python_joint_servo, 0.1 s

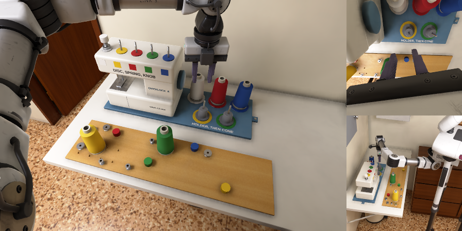R joints -48 101 92 98 -101 -87 -82, 763 -9 210, 1 0 -100, 54 -84 0, 34. Torso joints 656. Base. Camera 324 -201 588, 54 37 -76, 55 -83 -1
arm.servo_j([-0.845, 1.771, 1.598, 1.715, -1.758, -1.515, -1.438])
arm.gripper.move(0.034)
torso.move(0.656)
base.move(0.000, 0.000, 0.000)

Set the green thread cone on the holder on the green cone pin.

arm.servo_j([-0.972, 1.772, 1.584, 1.927, -1.756, -1.488, -1.513])
